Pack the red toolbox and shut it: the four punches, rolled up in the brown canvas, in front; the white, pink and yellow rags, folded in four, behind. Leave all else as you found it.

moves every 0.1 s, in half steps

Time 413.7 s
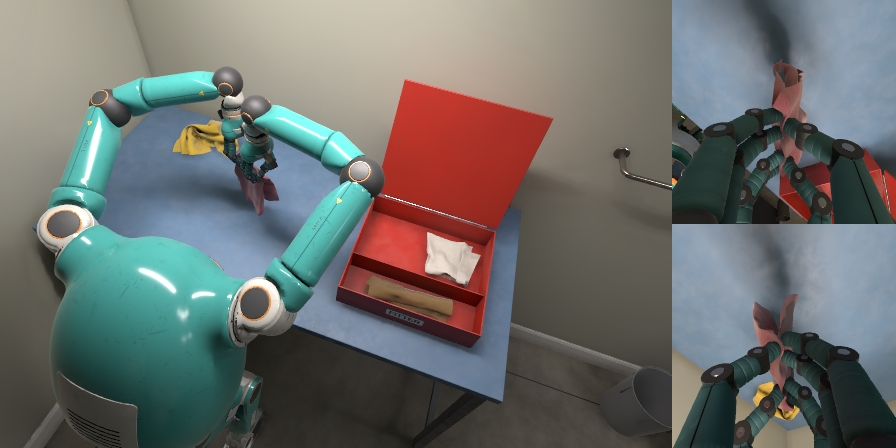C553 R460710453492599510425501434000t500489644i512506645m488503647e522656400 L448710466509599491575499566000t500508643i512491644m488493647e371670462

R521476511504474497500 L509474500504474497500
R523478512504474497500 L511478501504474497500t500491496
R523482512505474496500 L511482501504474497500
R525484513505476496500 L513484500504474497500
R526486516504476497500 L517486502504476497500
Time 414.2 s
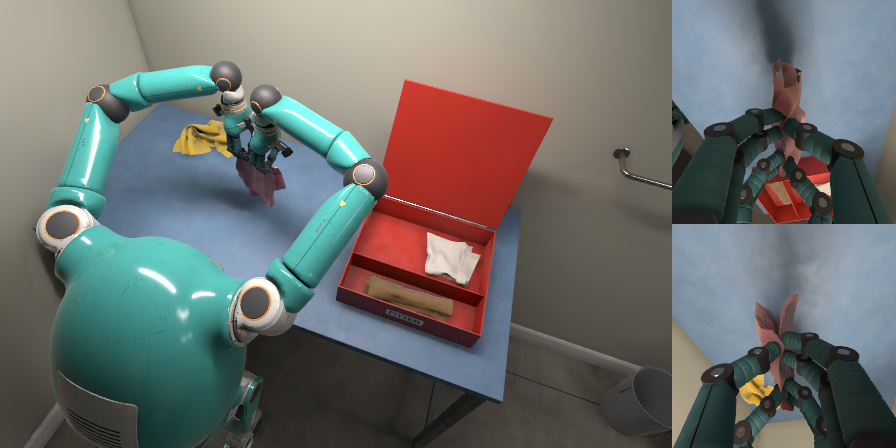C553 R466705456493599512443505418000t500489644i512505645m488503647e524656398 L451704466513599497557495582000t500507643i512491644m488493647e372666461

R527488517504478497500 L520486501504476497500
R528490515504478497500 L521488502504478497500t500491496
R525490513504480497500 L519492503504480497500
R523492512504482497500 L519494503504482497500
R521494511503486499500 L517494502504486497500
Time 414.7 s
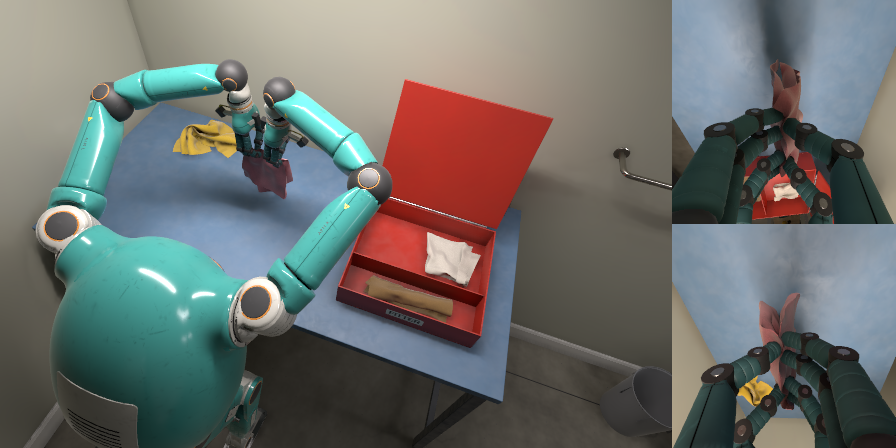C553 R473702460492599513461509408000t500489644i512505645m488503647e526658397 L457702467515599503539491592000t500507643i512491644m488493647e376663460

R518498509503488499500 L512496502503488499500i500506498
R511500506 L506498501
L502500501
hold
Lm500513494
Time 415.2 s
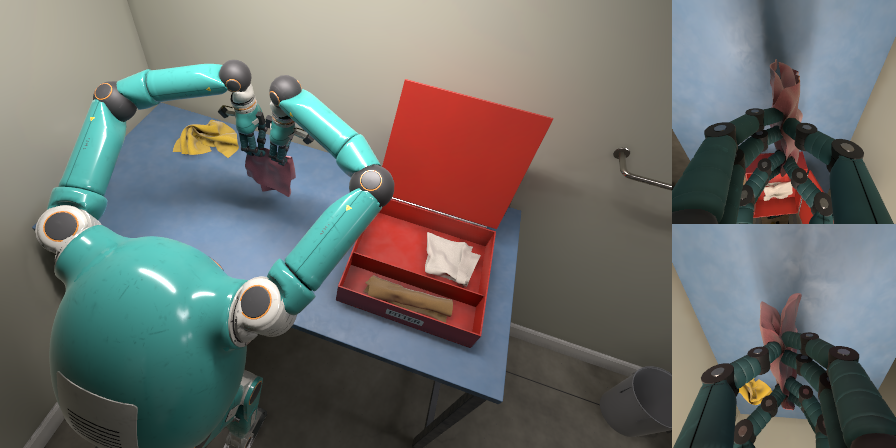C553 R475701461492599514466510407000t500489644i512505645m488503647e527658397 L459701467515599505534490593000t500507643i512491645m488493647e378662459

Lt500490496
hold
B500498500
Li500507497 B500495500
B500492500
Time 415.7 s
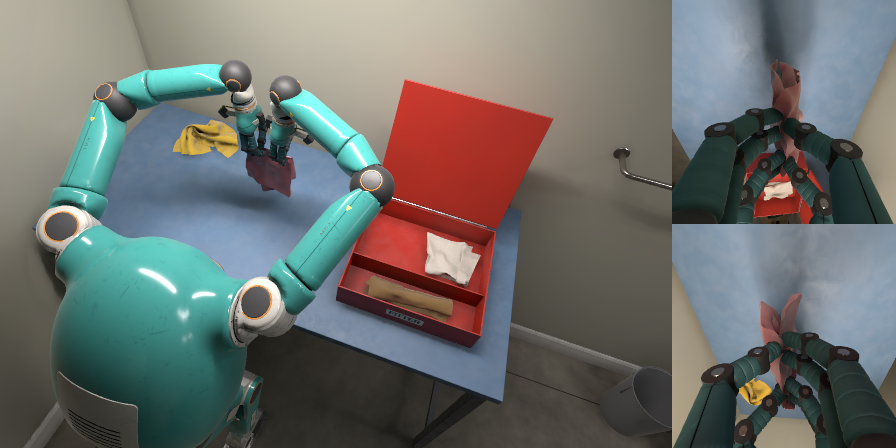C553 R476701461492599514466510407000t500489644i512505645m488503647e528658397 L459701467515599505534490593000t500507643i512491645m488494647e378662459

R503500499 B500488500
B500485500
B500482500
B500479500
B500476500
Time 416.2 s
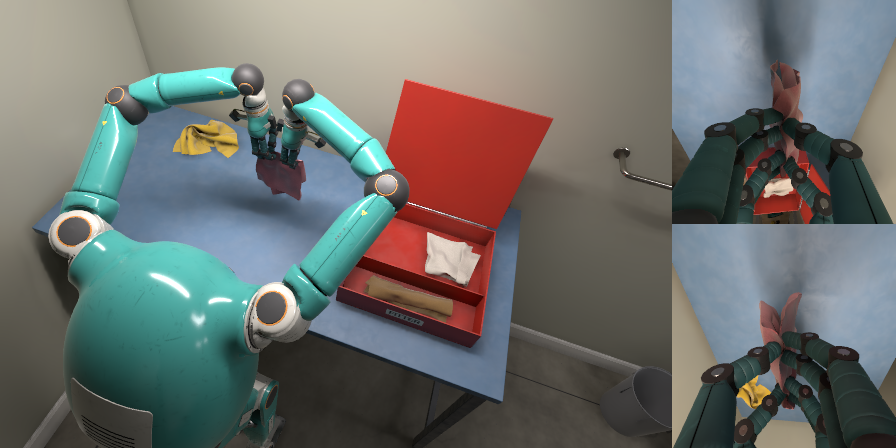C553 R484701458492599514466510407000t500489644i512505645m488503647e536658394 L467701464515599505534490593000t500507643i512491645m488494647e386662456

B499474500
B499471500
B500469500
B500467501
B500466501
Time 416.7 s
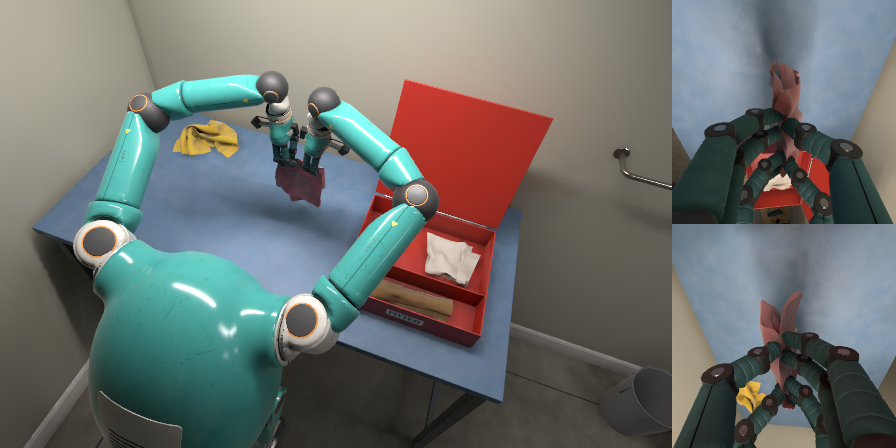C553 R499701452492599514466510407000t500489644i512505645m488503647e551658388 L482701458515599505534490593000t500507643i512491645m488494647e401662450

B500464500
B500463500
B499462500
B499461500
B500460500
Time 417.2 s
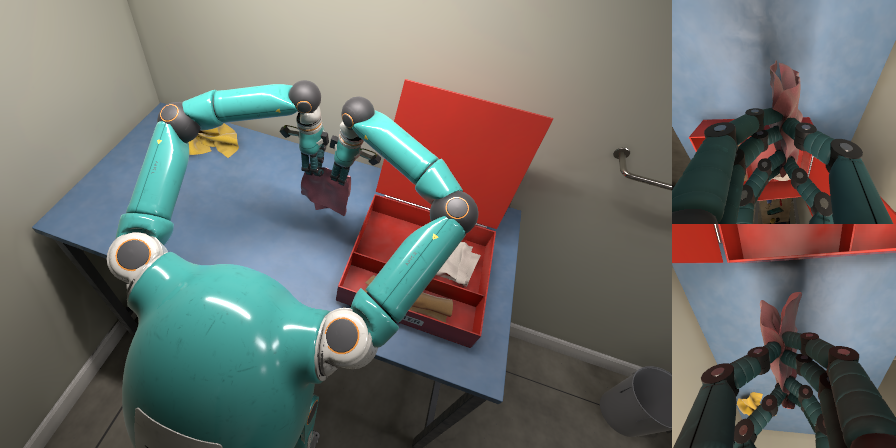C553 R518701445492599514466510407000t500489644i512505645m488503647e570658381 L501701451515599505534490593000t500507643i512491645m488494647e420662443

B500461500
B500461500
B499462501
B499463501
B500464500
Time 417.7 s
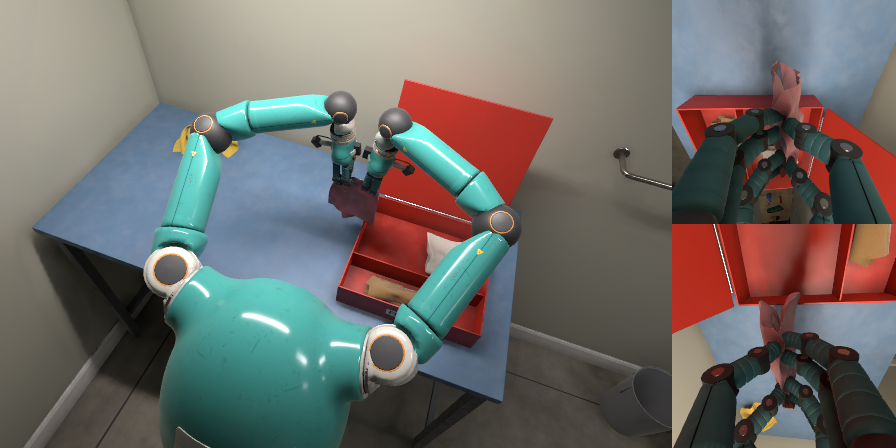C553 R537701437492599514466510406000t500489644i512505645m488503647e589658374 L521701444515599505534490594000t500507643i512491645m488494647e440662435

B500465500
B500467500
B500469500
B500471500
B499474500
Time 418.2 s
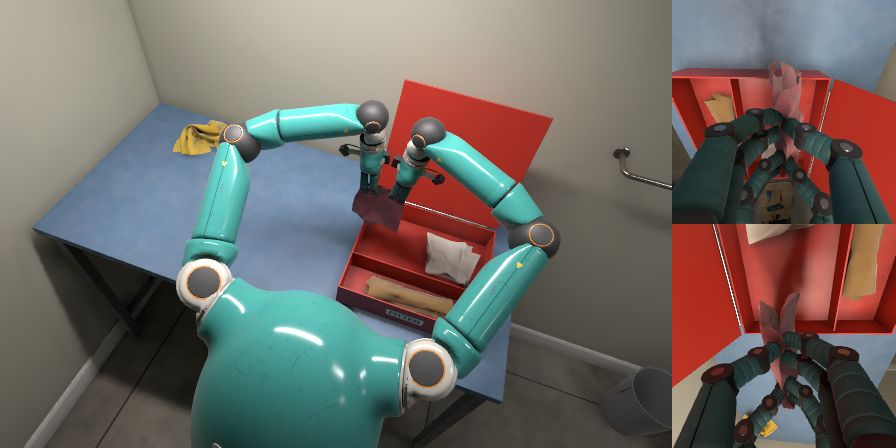C553 R554701431492599514466510407000t500489644i512505645m488503647e606658367 L537701437515599505534490593000t500507643i512491645m488494647e456662429

B499476500
B500479500
B500482500
B500485500
B500488501
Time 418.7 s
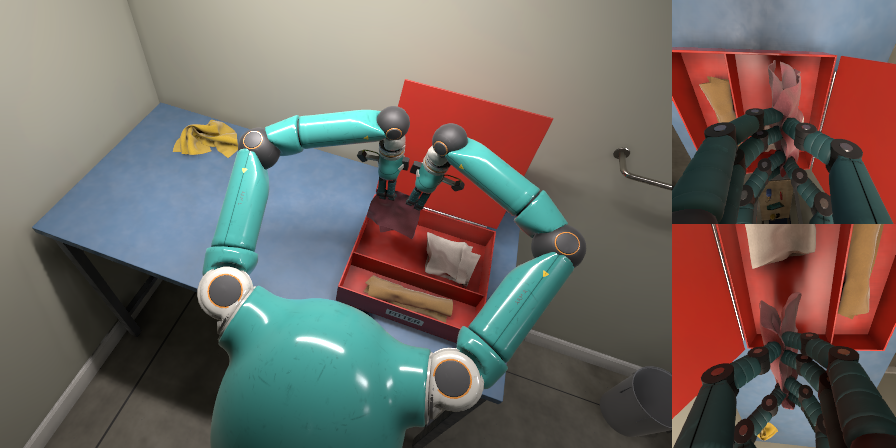C553 R564702427492599514466510407000t500489644i512505645m488503647e616658363 L548701434515599505534490593000t500507643i512491645m488494647e467662425

B500491500
B500495500
hold
hold
hold
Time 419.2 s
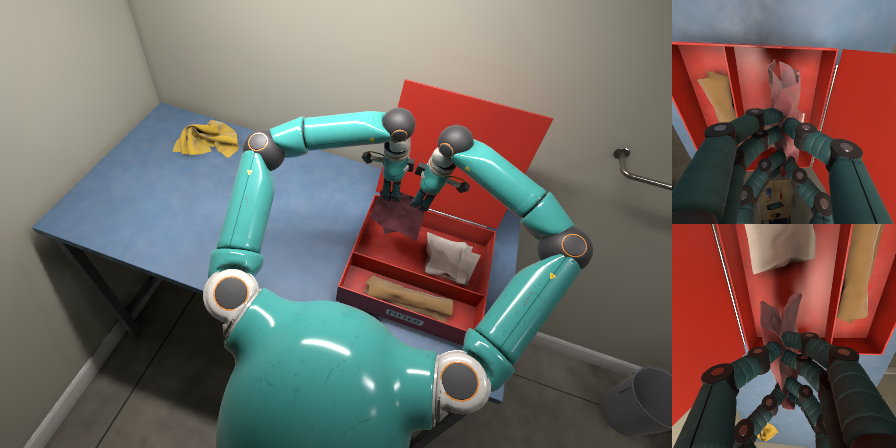C553 R566701427492599514466510406000t500489644i512505645m488503647e618658363 L550701433515599505534490594000t500507643i512491645m488494647e469662424

hold
hold
hold
hold
hold
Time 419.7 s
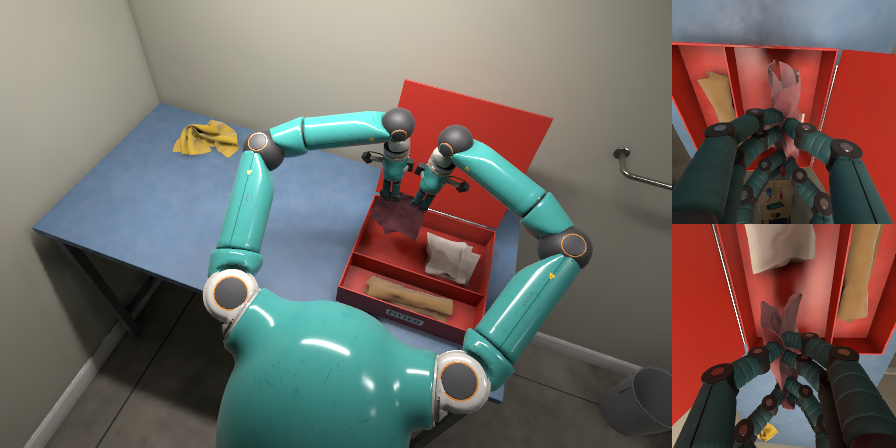C553 R566701427492599514466510406000t500489644i512505645m488503647e618658363 L550701433515599505534490594000t500507643i512491645m488494647e469662424

R503506504503500499500 L503506504501500498500
R504512509504502500500 L505512507504502497500
R507518513505502498500 L508518511506502497500
R509520514506500497500 L509522514506500497500
R509524516508498498500 L509524516506498497500
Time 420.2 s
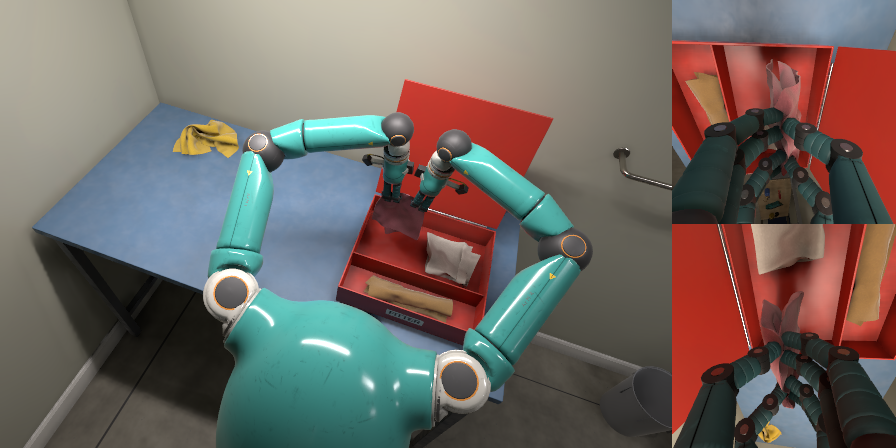C553 R567705429493598518466514407000t500489644i512505645m488503647e619660363 L551705435517598509534486593000t500507643i512491645m488494647e468664425

R510526519508498498500 L511524517508500498500
R512528520508500498500 L512526520511500497500
R511528522511500497500 L511528522511500497500
R512528524514500496500 L511528526512500495500
R514528530514500496500 L514528530512500495500
